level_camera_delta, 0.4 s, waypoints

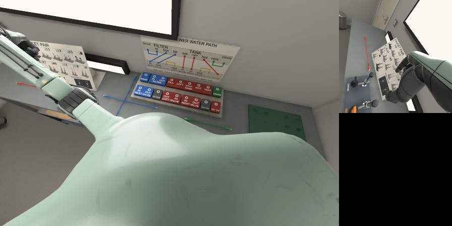R -650 405 448, 1 100 0, -57 0 82, 46, tips 20 12 149, 19 101 150, 8 53 89, -13 48 79. Base. Camera 1639, 0 91 41, 100 0 0

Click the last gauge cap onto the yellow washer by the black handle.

done
